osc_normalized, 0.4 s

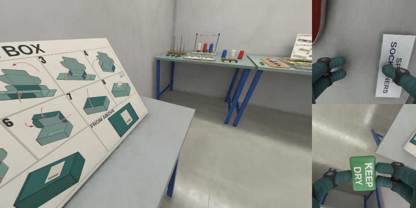R 427 -252 1187, 21 0 -98, 0 100 0, 34, tips 0 -27 130, 12 25 130, -12 25 130. L 369 678 796, 0 0 -100, 33 94 0, 57, tips 0 38 136, 12 -37 138, -12 -37 137. Base. Head 0 32. Camera 198 0 1060, 85 0 -52, 0 -100 0

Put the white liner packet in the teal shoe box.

[0.000, 0.000, 0.000, 0.000, 0.000, 0.000, 0.69, 0.000, 0.000, 0.000, 0.000, 0.000, 0.000, 0.000, 0.000, 0.000, 0.041, 0.109, 0.102, 0.000, 0.000, 0.000, 0.10, 0.000, 0.000, 0.000, 0.000, 0.000, 0.000, 0.000, 0.000, 0.000, 0.000, 0.000, 0.000, 0.000, 0.000]
